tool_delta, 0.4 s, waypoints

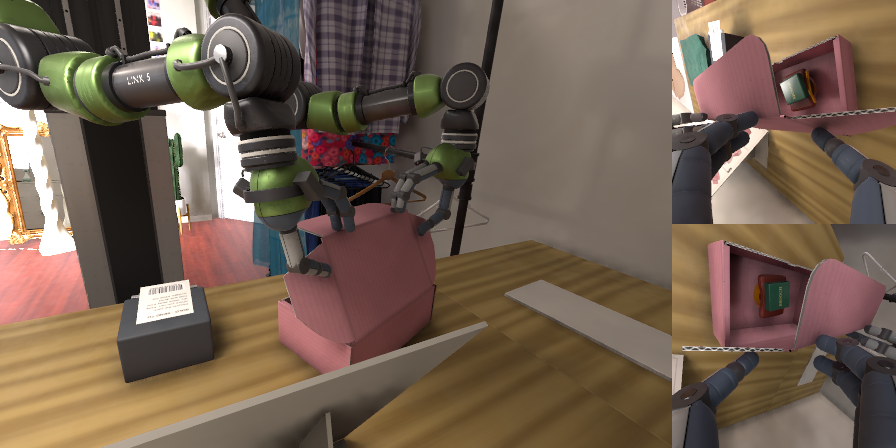R 1 171 411, 48 76 44, 31 -62 72, 55, tips 0 -34 145, 12 40 146, -12 37 146. L 143 169 557, -55 77 -31, 70 63 33, 57, tips 0 37 145, 12 -33 146, -12 -42 146. Base. Camera 1174, 1 32 95, 100 -4 0

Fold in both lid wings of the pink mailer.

R500502505483507494487t500507499i500492500m500495500 L498498505514508509486t500492500i500507500m500506500 B500500500
